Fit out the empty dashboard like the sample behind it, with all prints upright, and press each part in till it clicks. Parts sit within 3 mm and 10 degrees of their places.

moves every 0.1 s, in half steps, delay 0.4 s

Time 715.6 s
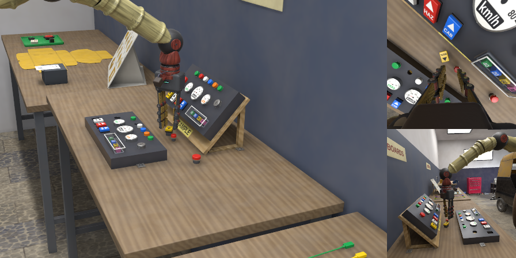C523 R482655641500600501593501462031e400535594

hold
hold
hold
hold
R496496502
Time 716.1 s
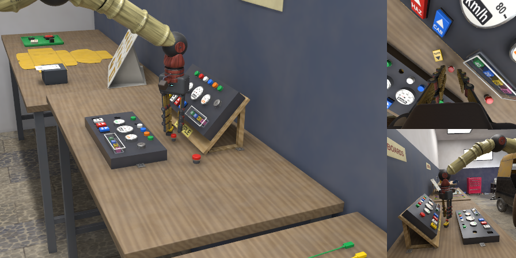C523 R484656639501600501593500463031e402538592

R496494504
hold
R496496500
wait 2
R498504498
R498514498
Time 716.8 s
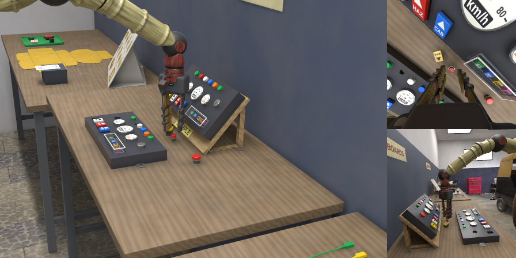C523 R484656640501600501593500463031e402538593

R496520500
R496518500500498500484
R496512500
R498506498
hold
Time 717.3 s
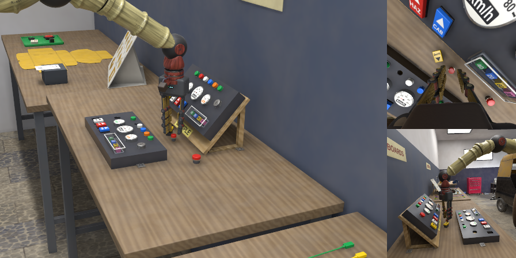C523 R484658639501600501593500463031e402539593

hold
R496496500500500498481
hold
hold
hold
